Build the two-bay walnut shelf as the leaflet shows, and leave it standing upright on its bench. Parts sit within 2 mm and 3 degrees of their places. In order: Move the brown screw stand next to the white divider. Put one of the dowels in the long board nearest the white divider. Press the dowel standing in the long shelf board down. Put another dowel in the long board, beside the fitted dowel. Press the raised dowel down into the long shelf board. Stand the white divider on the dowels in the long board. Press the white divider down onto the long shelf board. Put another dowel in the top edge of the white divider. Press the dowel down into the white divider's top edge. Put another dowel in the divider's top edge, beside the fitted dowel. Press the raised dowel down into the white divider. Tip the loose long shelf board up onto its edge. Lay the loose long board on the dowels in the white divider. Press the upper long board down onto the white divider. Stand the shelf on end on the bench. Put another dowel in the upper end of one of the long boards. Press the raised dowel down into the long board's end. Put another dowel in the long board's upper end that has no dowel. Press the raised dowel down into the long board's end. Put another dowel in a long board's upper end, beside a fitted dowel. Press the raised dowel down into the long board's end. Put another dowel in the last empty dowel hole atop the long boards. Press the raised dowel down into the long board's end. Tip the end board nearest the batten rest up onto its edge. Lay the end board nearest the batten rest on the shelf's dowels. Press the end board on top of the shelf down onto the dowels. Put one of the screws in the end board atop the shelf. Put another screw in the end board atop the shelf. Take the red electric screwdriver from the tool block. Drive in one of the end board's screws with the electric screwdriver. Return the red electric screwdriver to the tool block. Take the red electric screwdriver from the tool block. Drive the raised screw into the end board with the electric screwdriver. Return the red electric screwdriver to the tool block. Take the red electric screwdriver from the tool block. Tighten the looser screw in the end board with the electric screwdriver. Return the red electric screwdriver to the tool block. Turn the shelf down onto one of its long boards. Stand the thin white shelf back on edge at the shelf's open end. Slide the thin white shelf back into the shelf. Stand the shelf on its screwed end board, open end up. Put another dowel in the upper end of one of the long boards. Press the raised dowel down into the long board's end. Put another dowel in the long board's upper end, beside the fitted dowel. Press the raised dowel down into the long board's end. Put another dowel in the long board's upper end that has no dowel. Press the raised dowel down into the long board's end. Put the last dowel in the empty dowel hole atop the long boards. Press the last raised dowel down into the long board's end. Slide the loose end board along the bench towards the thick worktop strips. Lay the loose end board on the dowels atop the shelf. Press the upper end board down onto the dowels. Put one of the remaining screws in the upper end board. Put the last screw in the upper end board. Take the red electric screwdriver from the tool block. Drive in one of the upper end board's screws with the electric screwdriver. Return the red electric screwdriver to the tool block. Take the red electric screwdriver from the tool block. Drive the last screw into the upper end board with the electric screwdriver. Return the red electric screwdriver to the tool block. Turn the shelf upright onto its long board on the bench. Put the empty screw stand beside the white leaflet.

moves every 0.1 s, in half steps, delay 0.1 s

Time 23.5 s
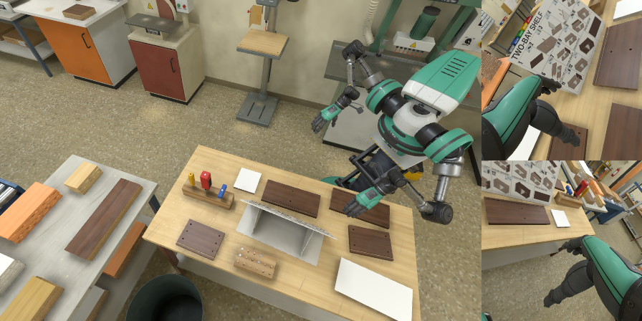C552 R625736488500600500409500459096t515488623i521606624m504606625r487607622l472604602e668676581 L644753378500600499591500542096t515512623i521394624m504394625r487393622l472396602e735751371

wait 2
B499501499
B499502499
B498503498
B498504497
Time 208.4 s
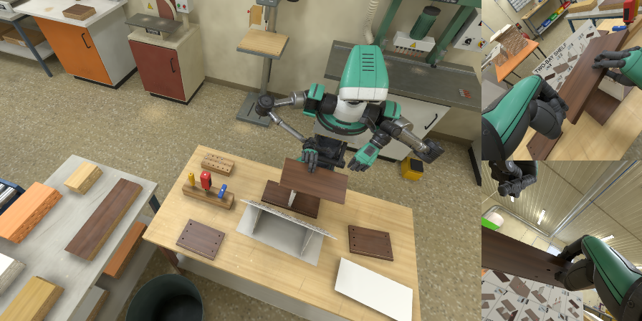C552 R589735416475518405491402484009t512534624i524556626m507559626r489543556l478542551e542728522 L628719411485599503571509570000t521456580i518453624m506456574r490459566l478461560e727714431

R443550547469500508500 L430542529489524507500
R457538535475500505500 L453534520493516505500
R477520519485500504500t514551466m498473482 L479520509496510503500
L496508503
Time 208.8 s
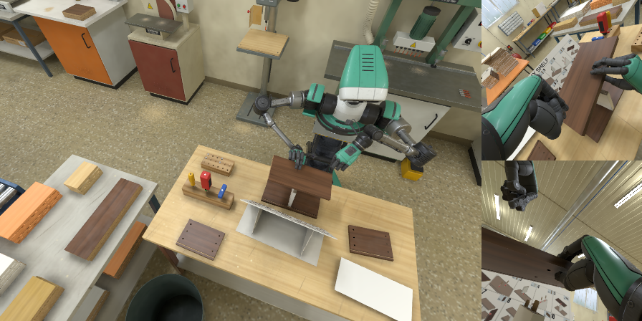C552 R579743424475500403496400501009t511534624i524555626m507559626r489543556l478542551e541733528 L616726415482598499579515559000t521456580i518453624m506456574r490459566l478461560e722718429

R500498500 L502500500
hold
hold
Rt515551465r500501500
R502502500496502497500
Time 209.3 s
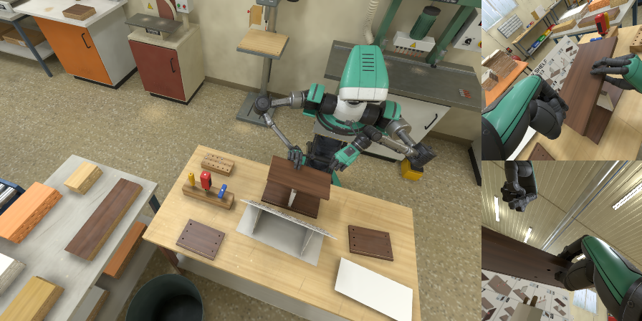C552 R579743424475500403496400501009t512534624i524556626m506559626r489543556l478542551e541733528 L616726415482598499579515559000t521456580i518453624m506456574r490459566l478461560e722718429

R504512499493504493500
R504520497489506490500
R504524497489508489500
R504526497489508489500
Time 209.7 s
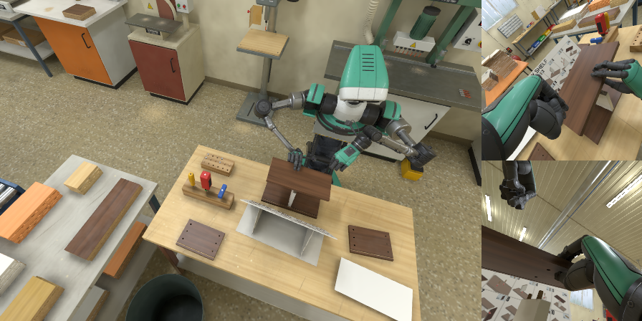C552 R580747424471496404491401507009t512534624i524556626m506559626r490543556l478542551e542737522 L616726415482598499579515559000t521456580i518453624m507456574r490459566l478461560e722718429

R506526499489506489500
R506522499489506489500t516551465m498472481
R506520499489506490500
R504514499493504493500e512528483
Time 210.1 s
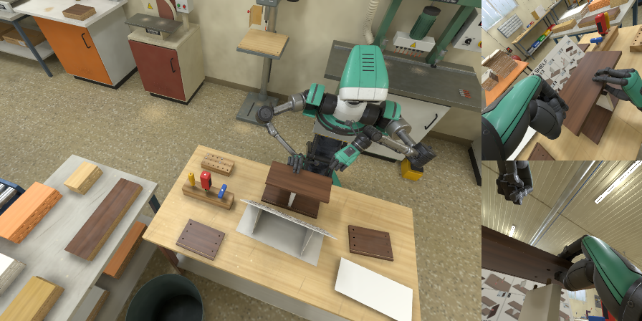C552 R580752423466492406483403515009t513534624i524556626m507559626r490543556l478542551e545742515 L616726415482598499579515559000t521456580i518453624m507456574r490459566l478461560e722718429

R502508498497502496500
hold
hold
hold
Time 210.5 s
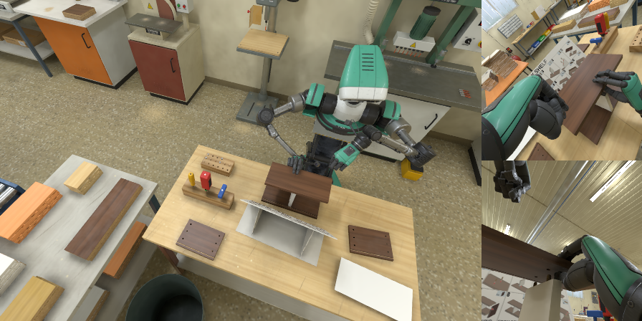C552 R580754423465492407481403515009t513534624i524556626m507559626r490543556l478542551e546744515 L616726415482598499579515559000t521456580i518453624m507456574r490459566l478461560e722718429

hold
hold
R501502504499500506500
R501506508501498508500e496506514
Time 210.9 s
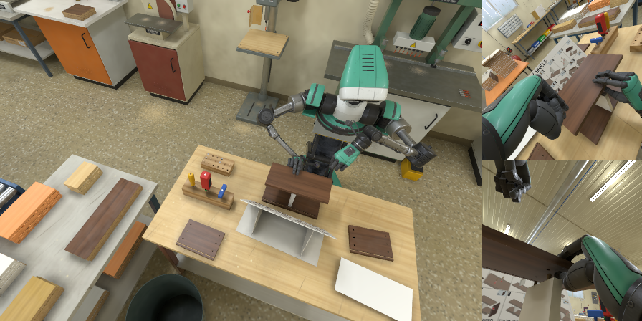C552 R581754423466492406483403515009t513534624i524556626m507559626r490543556l478542551e546744515 L616726415481598499579515559000t521456580i518453624m507456574r490459566l478461560e722718429

R501510508499498506500t516551464m498472480e498512514
R501510504e501514508
Re502510502
hold
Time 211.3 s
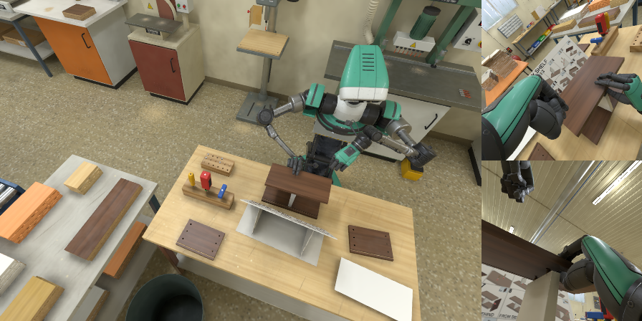C552 R581756424467491406485402515009t516534624i524557626m506558625r490543556l478542551e546746517 L616726415481598499579515559000t521456580i518453624m506456574r490459566l478461560e722718429

Rt513551465i493470483m499474482
hold
Rt508551466m499478485
Rt504551466m499481488
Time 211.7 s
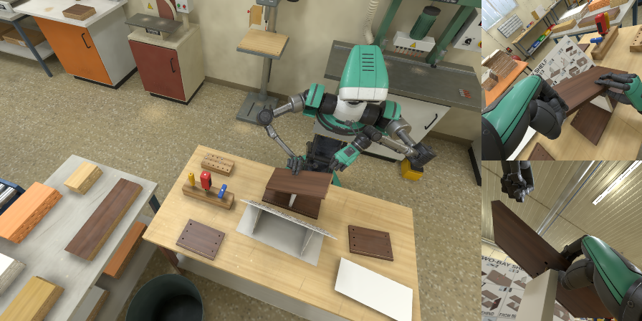C552 R580756424467491406485402515006t527534624i524558626m505551621r490543556l478542551e546747517 L616726415482598499579515559000t521456580i518453624m507456574r490459566l478461560e722718429

Rt499550467m500485490
Rt494548469i494468482m499488493
Rt488544471i494467481m500493496
Rt484542473i494467481m500499501
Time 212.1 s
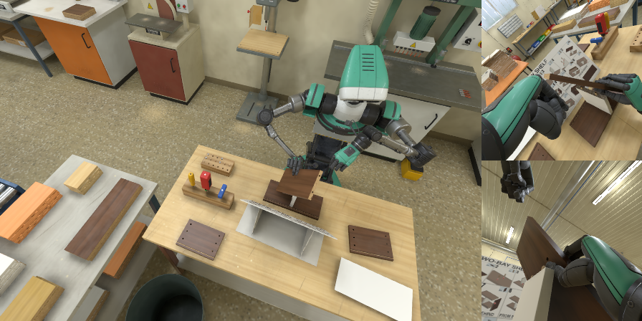C552 R580756424467491406485402515000t539542620i521557625m505540615r490543556l478542551e546746517 L616726415482598499579515559000t521456580i518453624m507456574r490459566l478461560e722718429

R502494502t482541473i496470483m500502502 L499490506500500498500
R502482502t481541473i496471484 L494472515497500494500
R502472502t480541472 L484454526496500487500
R500468502 L473446533494500483500
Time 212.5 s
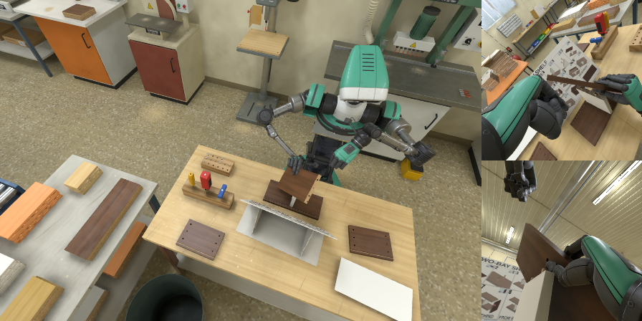C552 R581754424467491406485402515000t538542620i521557626m505543617r490543556l478542551e545746518 L615721417486599498580513559000t521456580i518453624m507456574r490459566l478461560e718714430

R500470502 L461448533492500483500
R500472500 L446460527490500483500
R500476500 L437470520492500483500
R500484500t480542472i495470484m500500501 L432476513492500483500
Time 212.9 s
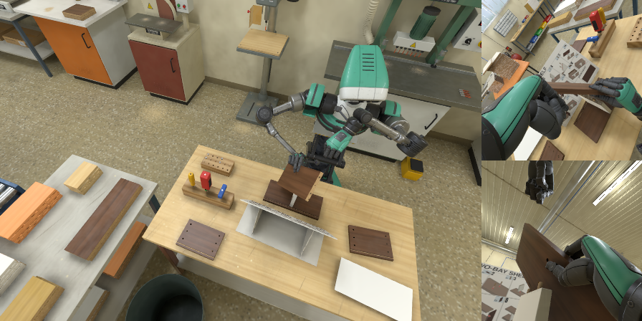C552 R581748424467491406485402515000t538542620i521558626m505543617r490543556l478542551e544744519 L604712423499600493581505559000t521456580i518453624m507456574r490459566l478461560e701703435

L437482502492500485500
L448492483494500487500
L462500467495498491500
L472506456497500496500
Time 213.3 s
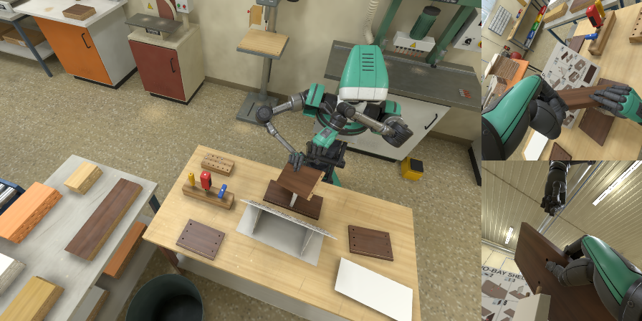C552 R581748424467491406485402515000t538542621i523558626m505544619r490543556l478542551e544744520 L593710420510599489581499559000t521456580i518453624m506456574r490459566l478461560e685698444

L478508451496500497500e471488522
Rt480543470i494470484 L478508451496500497500e470486526
L478506453496500497500e462490531
L479506457498500498500e455498534
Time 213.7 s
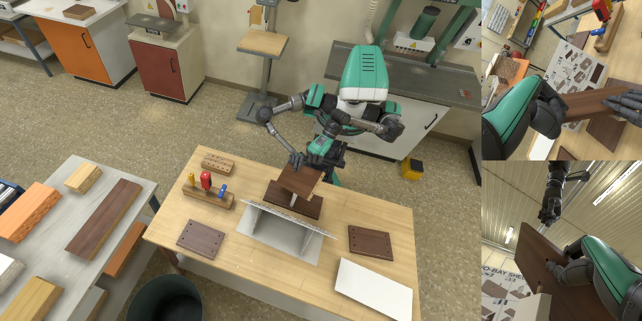C552 R581747424467491406485402515000t538542621i523558626m505544619r490543556l478542551e544743520 L589712409513598488581497559000t521456580i518453624m506456574r490459566l478461560e678696450

L485506464e460502531
L492502481498500500500
L499498494
hold
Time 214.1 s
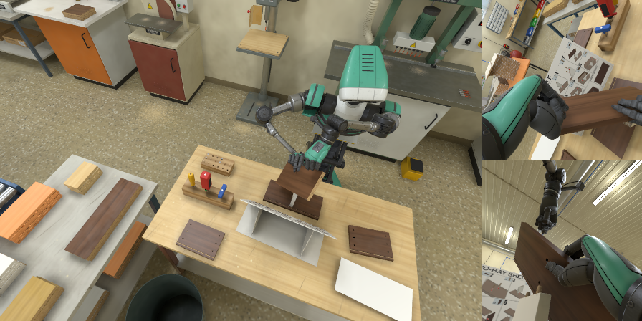C552 R581748424467491406485402515000t538542621i523558626m505544619r490543556l478542551e544744520 L586713404514598487581496559000t521456580i518453624m507456574r490459566l478461560e672696454

hold
hold
L504512488
L507522477
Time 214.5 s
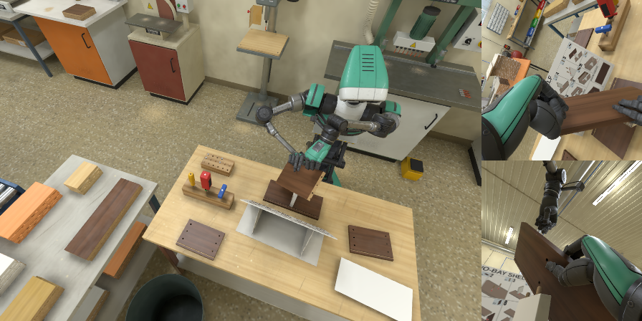C552 R581748424467491406485402515000t538542621i523558626m505544619r490543556l478542551e544744520 L587714404514598487581496559000t521456580i518453624m507456574r490459566l478461560e672697454

L508528471
L510528473498500502500
L513524480
L518518488
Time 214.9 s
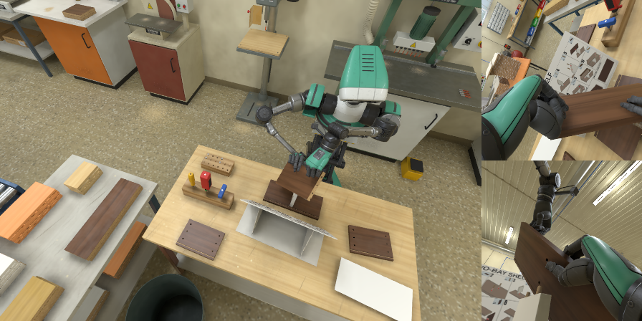C552 R581748424467491406485402515000t538542621i523558626m505544619r490543556l478542551e544744520 L589720398513598486581498559000t521456580i518453624m506456574r490459566l478461560e676699449

R502496502 L523514495502500502500
L527512495503500506500
L531512498505500509500
L533512498505500509500i499499500
